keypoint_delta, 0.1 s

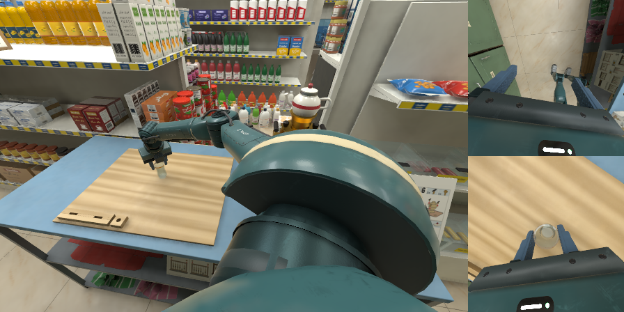R -329 507 589, -20 94 28, 81 0 59, 45. L -545 256 -223, 0 100 0, 45 0 89, 110. Base. Head -63 38. Camera 1389, 0 62 79, 100 0 0

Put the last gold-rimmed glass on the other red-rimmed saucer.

R500500500504499503496499497 L500500500 B500500500 E501500
